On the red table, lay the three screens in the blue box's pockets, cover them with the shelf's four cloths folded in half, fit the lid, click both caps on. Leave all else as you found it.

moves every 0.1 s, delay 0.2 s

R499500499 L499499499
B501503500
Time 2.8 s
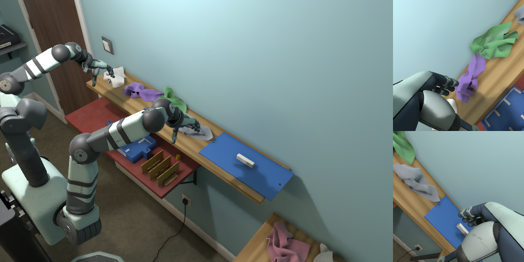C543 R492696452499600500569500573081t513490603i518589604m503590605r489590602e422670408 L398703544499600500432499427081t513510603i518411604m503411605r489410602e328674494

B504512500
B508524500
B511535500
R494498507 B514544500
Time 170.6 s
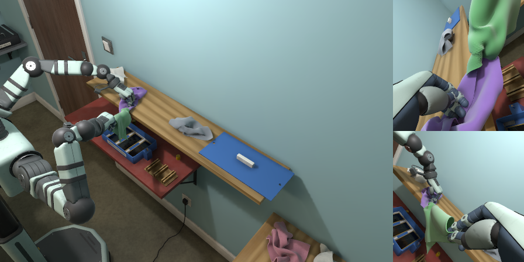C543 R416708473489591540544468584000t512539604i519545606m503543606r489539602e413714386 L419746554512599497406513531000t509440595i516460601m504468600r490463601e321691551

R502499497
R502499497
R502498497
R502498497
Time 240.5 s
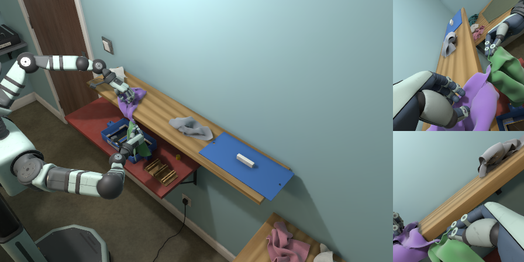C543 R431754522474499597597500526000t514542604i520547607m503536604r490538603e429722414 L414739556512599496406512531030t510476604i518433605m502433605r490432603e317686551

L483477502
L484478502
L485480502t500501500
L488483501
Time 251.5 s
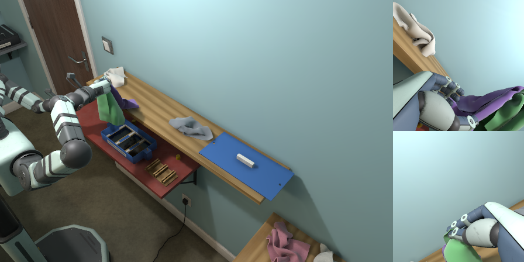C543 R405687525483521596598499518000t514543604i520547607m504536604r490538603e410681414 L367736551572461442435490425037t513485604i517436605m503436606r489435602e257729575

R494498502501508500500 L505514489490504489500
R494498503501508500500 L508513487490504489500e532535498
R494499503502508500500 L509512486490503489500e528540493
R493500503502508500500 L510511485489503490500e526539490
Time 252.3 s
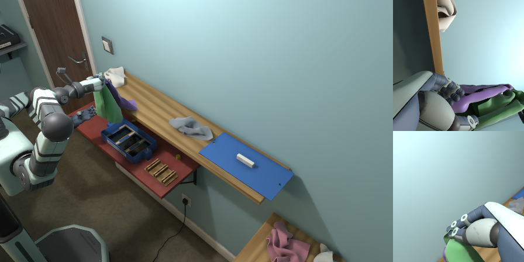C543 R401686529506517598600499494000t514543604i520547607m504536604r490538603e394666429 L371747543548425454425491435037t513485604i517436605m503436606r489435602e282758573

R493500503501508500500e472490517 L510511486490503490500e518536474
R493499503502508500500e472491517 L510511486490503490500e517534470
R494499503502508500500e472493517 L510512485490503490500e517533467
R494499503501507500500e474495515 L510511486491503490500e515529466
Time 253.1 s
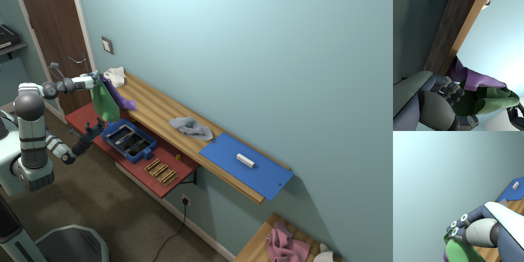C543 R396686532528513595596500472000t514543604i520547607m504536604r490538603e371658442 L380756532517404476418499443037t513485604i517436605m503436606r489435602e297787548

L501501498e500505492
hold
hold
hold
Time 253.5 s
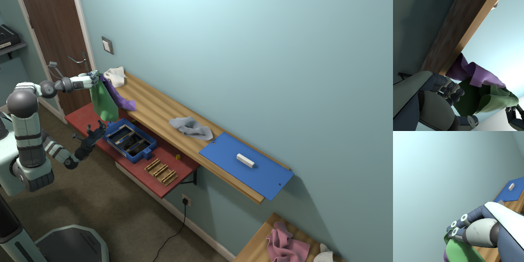C543 R396685533532512594595499468000t514543604i520547607m504536604r490538603e366658444 L381758530512403481416500445037t513485604i517436605m503436606r489435602e299791541

hold
hold
hold
hold
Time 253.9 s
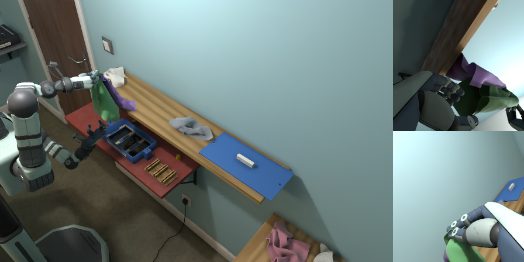C543 R396686533532512594595499468000t514543604i520547607m504536604r490538603e366658444 L381758530512403481416500445037t513485604i517436605m503436606r489435602e299791541

hold
hold
hold
hold
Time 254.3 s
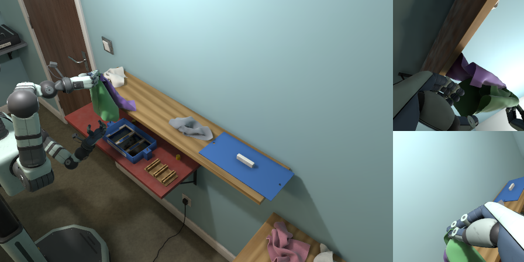C543 R396686533531512594595499468000t514543604i520547607m504536604r490538603e366658443 L381758530512403481416500445037t513485604i517436605m503436606r489435602e299791541

hold
L499499498
L499498498501499501500e497502499
L500495498503498502500e495501502
L500493497504498503500e494499505
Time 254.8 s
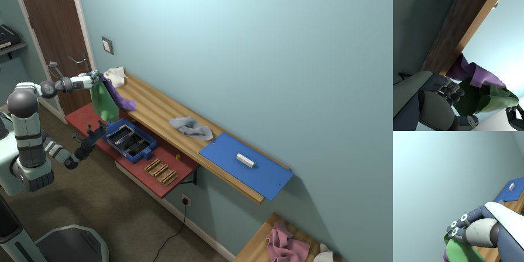C543 R396686533531512594595499468000t514543604i520547607m504536604r490538603e366658443 L381758530512403481416500445037t513485604i517436605m503436606r489435602e299791541

L501490497505498504500e493497507
L501487496507497505500e492496509
R499500499 L501487495508496505500e493494512
L501487495507497505500
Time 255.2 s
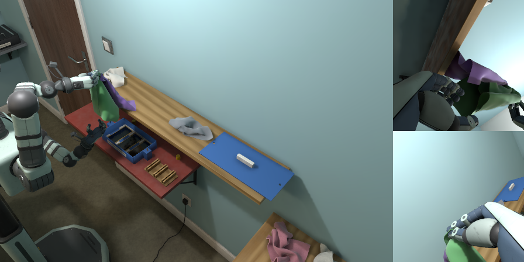C543 R396685533531512594595499468000t514543604i520547607m504536604r490538603e366658443 L382755529517404477418499442037t513485604i517436605m503436606r489435602e296791543

L501486495507497505500
L501486495507496505500
L501487495506497504500
L500488496504498503500
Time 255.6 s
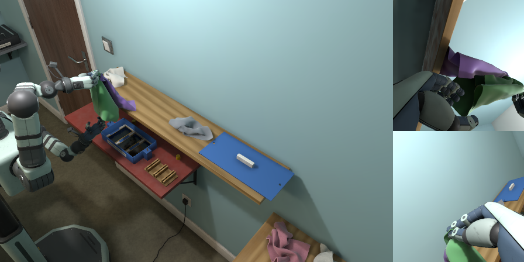C543 R396686533531512594595499468000t514543604i520547607m504536604r490538603e366658444 L383749527526409467421500438037t513485604i517436605m503436606r489435602e293788549

L500488496
L500489497500499499500
L500489498498499498500
L501489499497500498500
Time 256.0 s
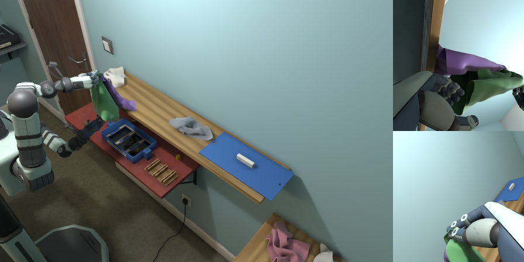C543 R396686533531512594595499468000t514543604i520547607m504536604r490538603e366658444 L383744525532413463424500435037t513485604i517436605m503436606r489435602e293785552

L500489498498500498500
L500489498498500498500
L500491499498500498500
L500493499498500498500
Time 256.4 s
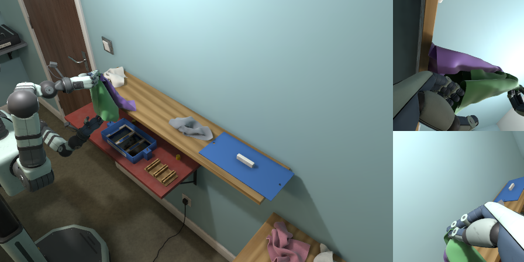C543 R396686533531512594595499468000t514543604i520547607m504536604r490538603e366658444 L383740525529411466424500435037t513485604i517436605m503436606r489435602e296784552

L499495499
L499497499
hold
hold
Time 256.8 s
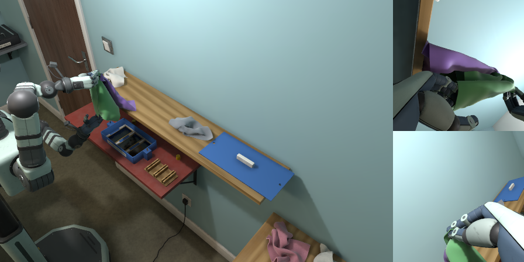C543 R396686533531512594595499468000t514543604i520547607m504536604r490538603e366658444 L384737525527409468424500435037t513485604i517436605m503436606r489435602e298784551

hold
hold
hold
hold
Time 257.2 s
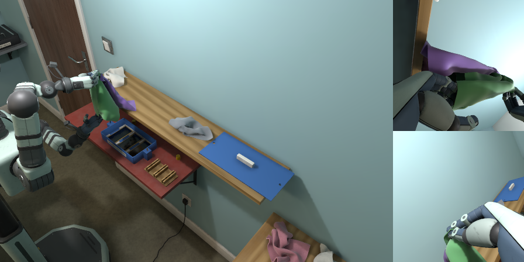C543 R396686533531512594595499468000t514543604i520547607m504536604r490538603e366658444 L384736525527409468424500435037t513485604i517436605m503436606r489435602e298784551

hold
hold
hold
L500499498499500499500
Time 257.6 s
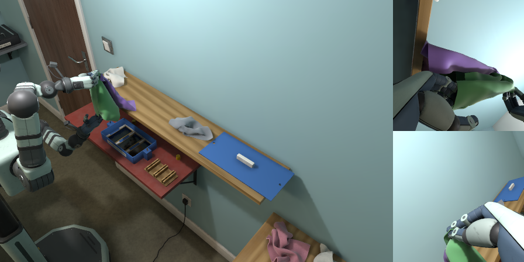C543 R396686533531512594595499468000t514543604i520547607m504536604r490538603e366658444 L384736525527409468424500435037t513485604i517436605m503436606r489435602e298784551

L501499497496500497500
L502499496495499495500
L504499495494499494500
L504498495492499494500
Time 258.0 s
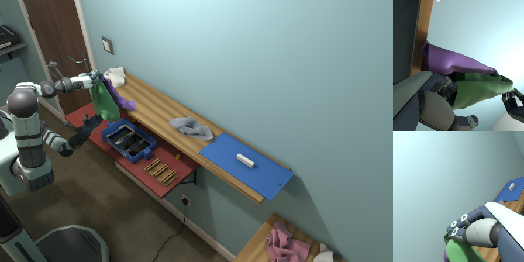C543 R396686533531512594595499468000t514543604i520547607m504536604r490538603e366658444 L384736525525408471424500435037t513485604i517436605m503436606r489435602e299785550

L504498494492499493500
L503498494492499493500e513509475
L503498495492500493500e510511472
L503498495492500493500e508511471
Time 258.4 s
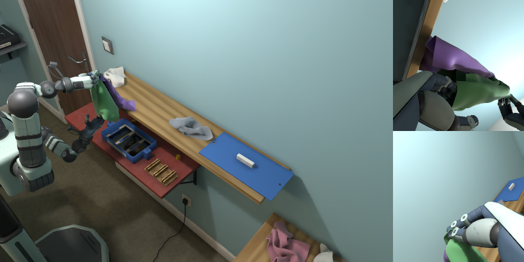C543 R396686533532512594595499468000t514543604i520547607m504536604r490538603e366658444 L385736524516403481425500434037t513485604i517436605m503436606r489435602e305789541

L503498496493499494500e510507475
L502498496494499495500e510503480
L501499497e505502486
L500499498498500499500e501503491
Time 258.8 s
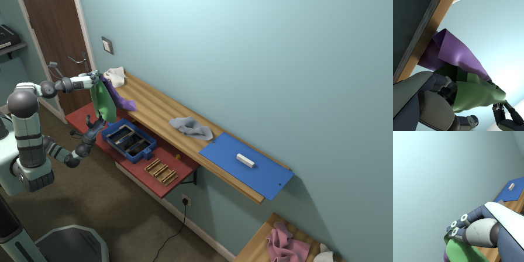C543 R396686533532512594595499468000t514543604i520547607m504536604r490538603e366658444 L387735522506400493426500433037t513485604i517436605m503436606r489435602e310793529

L499499500499500499500e500502495
hold
hold
hold
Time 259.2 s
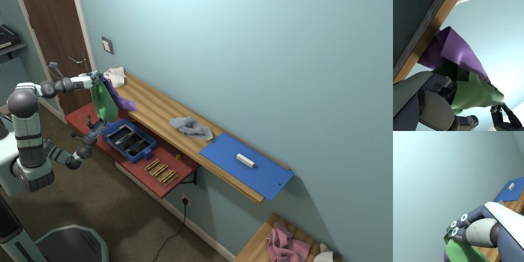C543 R396686533531512594595499468000t514543604i520547607m504536604r490538603e366658444 L387734522503400497426500433037t513485604i517436605m503436606r489435602e311794525

L500499500t500499500i500501500m500502500r500501500
Lt500495500i500505500m500506500r500505500
L501499501
Li500505500m500506500r500505500
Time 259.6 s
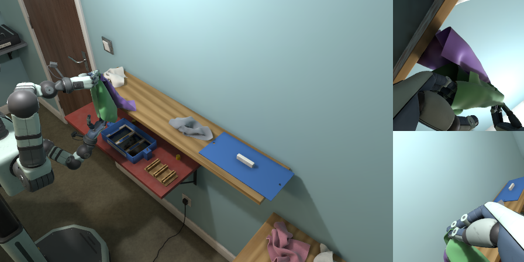C543 R396686533531512594595499468000t514543604i520547607m504536604r490538603e366658444 L388734522503400496426500433036t513485604i517436605m503436606r489436602e311794525

L501500501t500496500i500505500m500506500r500505500
L501500501t500496500i500505500m500506500r500505500
L500499501t500496500i500505500m500506500r500505500
L500499501t500496500i500505500m500506500r500505500
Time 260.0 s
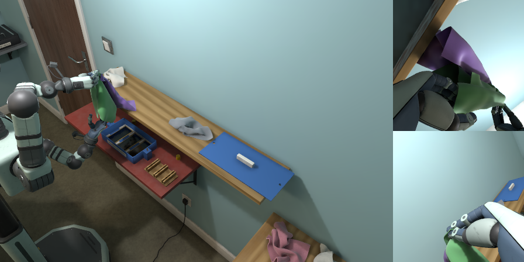C543 R396686533531512594595499468000t514543604i520547607m504536604r490538603e366658444 L388734522503400496426500433025t513480604i517442605m503444606r489442602e311794525

L501499501t500496500i500505500m500506500r500505500
Lt500496500i500505500m500506500r500505500
L500500501t500496500i500505500m500506499r500505500
L501500501t500495500i500505500m500506499r500505500
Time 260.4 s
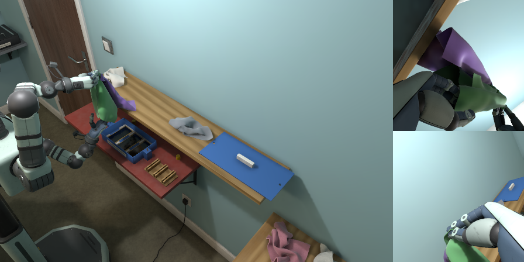C543 R396686533531512594595499468000t514543604i520547607m504536604r490538603e366658444 L389734523503400496426500433013t513476604i517448605m503451606r489448602e312793525

Lt500495500i500505500m500506500r500505500
Lt500495500i500506500m500505500r500505500
Lt500495500i500506499m500504500r500505500
Lt500494499i500507498r500506500
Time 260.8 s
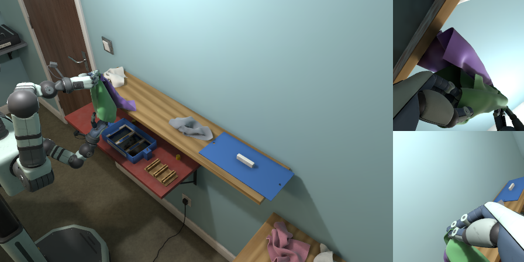C543 R396686533531512594595499468000t514543604i520547607m504536604r490538603e366658444 L390734524503400496426500433002t513470605i517454606m503458605r489454602e312793525

Lt500494499i500505499m501502499
Lt501484495i499509497m501506497
Lt503472487i498516493m502510494
Lt505463480i497521489m502513492
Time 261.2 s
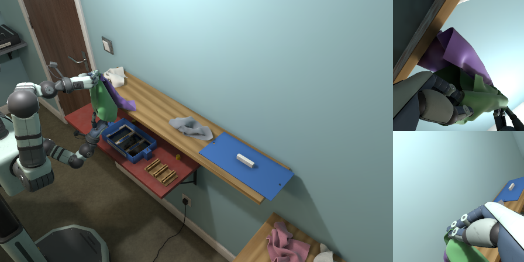C543 R396686533531512594595499468000t514543604i520547607m504536604r490538603e366658444 L390734524503400496426500433000t513471606i518457606m503459607r489460603e312793525

Lt505464480
Lm503512493
hold
hold
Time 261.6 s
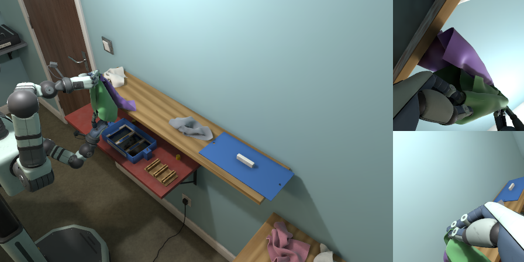C543 R396686533531512594595499468000t514543604i520547607m504536604r490538603e366658444 L390735524503400496426500433000t512470605i518458605m502460606r489461602e312793525

hold
hold
hold
hold
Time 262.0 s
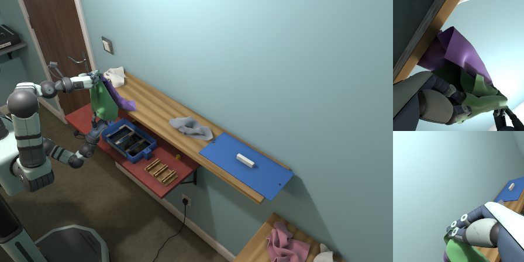C543 R396686533531512594595499468000t514543604i520547607m504536604r490538603e366658444 L390734524503400496426500433000t512469605i518459605m503460606r489461602e312793525

hold
hold
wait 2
R500499498 L498498500501500501500
R501499497500498500500 L497497501503499502500
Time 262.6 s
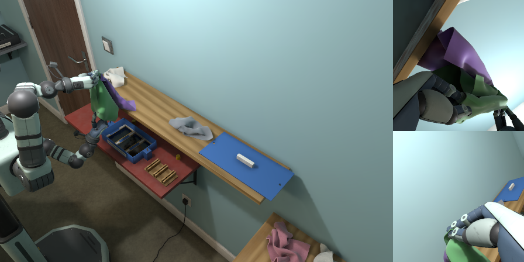C543 R396686533531512594595499468000t514543604i520547607m504536604r490538603e366658444 L390734524503400496426500433000t512469605i518459605m503460606r489461602e312793525

R502499496500496500500 L496496503504499503500
R504500493501494501500 L495494505506500506500
R506500491500493501500 L494492506508499508500
R507500490500492500500 L493491507509499508500
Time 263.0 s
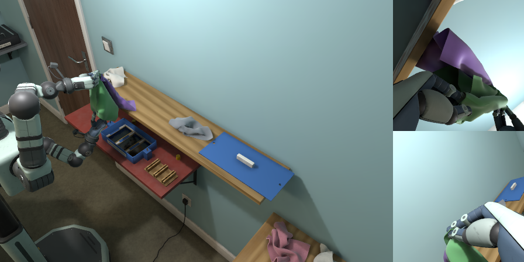C543 R397685532529512595596499471000t514543604i520547607m504536604r490538603e369658441 L389734524506400493427500432000t512469605i518459605m503460606r489461602e311793528

R508499490500491500500 L493491507510499509500
R508499490500491500500 L492491508510499509500
R508500489500491500500 L492490508510499509500
R507500489500490500500e538519476 L492490508510499509500
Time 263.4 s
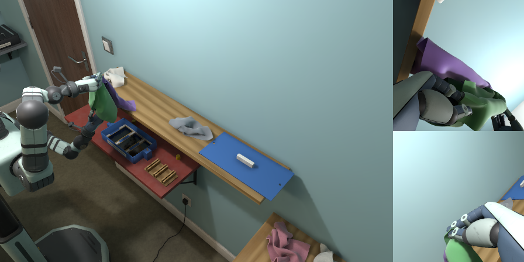C543 R400686528517512598599500483000t514543604i520547607m504536604r490538603e379659431 L387730527519404480427500431000t512469605i518459605m503460606r489461602e304789541

R507500490500490500500e543525478 L492490507510499509500
R508500490500490500500e542529479 L493490507510499510500
R508500491500490500500e538532479 L493490508510499510500
R507501491500491501500e533533480 L492490508510499509500
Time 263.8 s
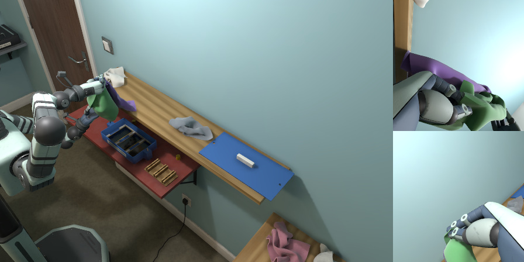C543 R403686524503512599600500497000t514543604i520547607m504536604r490538603e394667421 L384727531533412467429500430000t512469605i518459605m503460606r489461602e295783554

R506502491500491501500e528533481 L492489507510499509500
R504503492500491500500e524532483 L492489507510499509500
R503505494501492500500e519529486 L493489507510500509500
R502508496501492500500 L493489507510500510500
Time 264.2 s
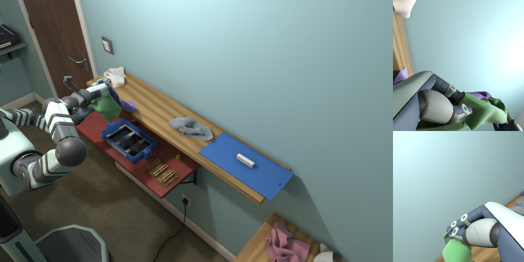C543 R407686520489512599599501511000t514543603i520547607m504536604r490538603e409681412 L382723534546423455430500429000t512469605i518459605m503460606r489461602e286773564

R501509497501493500500 L492489507510500510500
R501510496501493500500 L493489506510500509500
R501510496501493500500 L493488505510500509500
R501511496501493501500 L493489505510500510500
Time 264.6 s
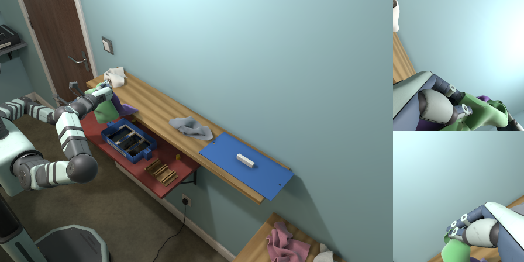C543 R408690519478511597598501522000t514543603i520547607m504536604r490538603e415692406 L380719537557439445430500429000t512469605i518459605m503460606r489461602e276761572

R501511497501493501500 L493489505510500510500
R501510497500493500500 L494489505510501510500
R501510497500493500500 L494489506510501510500
R501510497501493500500 L493488505510500510500
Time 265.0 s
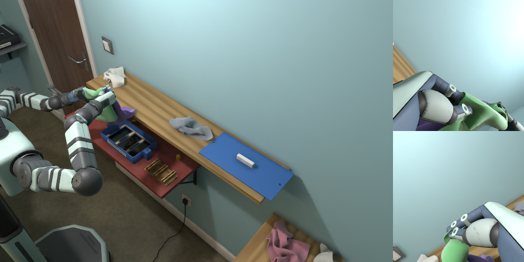C543 R409694517468509594595501532000t514543603i520547607m504536604r490538603e419702401 L377715539564456437430500428000t512469605i518459605m503461606r489461602e266747575

R501511496501493500500 L493488505510500510500
R501510496501493500500 L494489505510500510500
R500510497501493500500 L494489505510500510500
R500510498501493501500 L494489505510500510500e494484498
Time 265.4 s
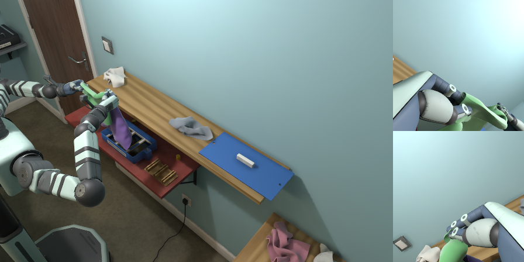C543 R409699516459509591591501541000t514543603i520547607m504536604r490538603e420710397 L375711542569476432430500429000t512469605i518459605m503461606r489461602e258735575

R500510498501494501500 L495489504511500510500e497485499
R498511500501495500500 L496489503511499509500e501486500
R496512502501496500500 L497490502511499509500
R494512503501496500500 L497491501511500509500
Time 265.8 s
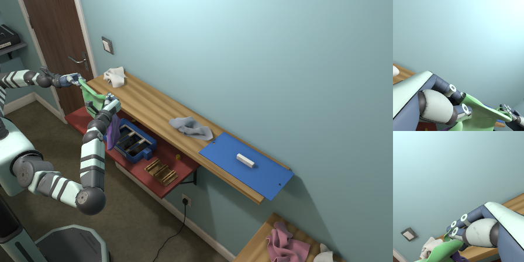C543 R410704515450507586586501550000t514543603i520547607m504536604r490538603e420716394 L373708544571498430430500429000t512469605i518459605m503461606r489461602e255727574

R494511504501496500500 L498490500510499509500
R493511504500497501500 L498490500510499509500
R493511504500497501500 L498491500511499509500
R493512505501496500500 L498491499512499509500
